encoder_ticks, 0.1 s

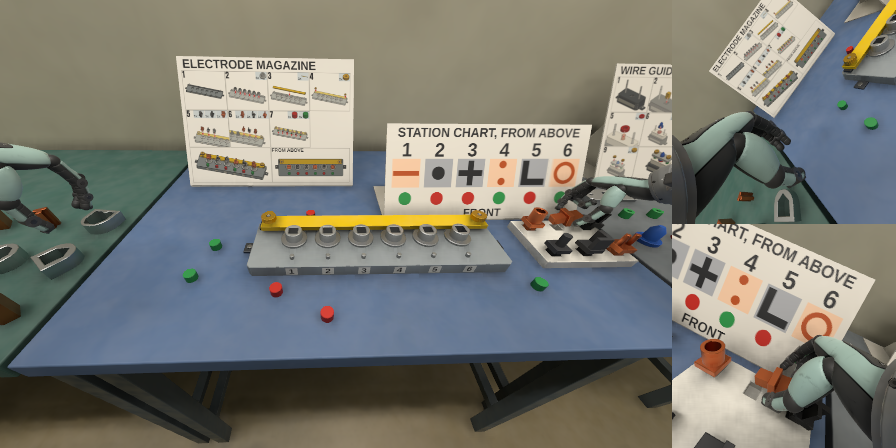R joints 86 91 -62 57 147 -69 10, 661 -514 44, 3 41 -91, 100 -5 1, 24, tips 13 14 105, 13 65 105, 5 37 62. L joints 112 105 -68 110 120 -81 47, 563 341 137, 0 0 -100, -98 21 0, 35, tips 13 -15 105, 17 -63 106, 4 -63 105. Torso joints 72. Base. Head -3 18. Camera 294 -5 341, 76 -5 -65, -5 -100 2
3030,3086,1339,2692,3717,1263,2157,24,13,14,105,13,65,105,5,37,62,3327,3238,1272,3305,3416,1131,2588,35,13,-15,105,17,-63,106,4,-63,105,72,0,0,2048,2014,2252

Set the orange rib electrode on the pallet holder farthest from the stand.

3022,3085,1339,2695,3716,1272,2152,24,13,14,105,13,65,105,5,37,62,3327,3238,1272,3305,3416,1131,2588,35,12,-15,105,17,-63,106,4,-64,105,72,0,0,2048,2014,2253
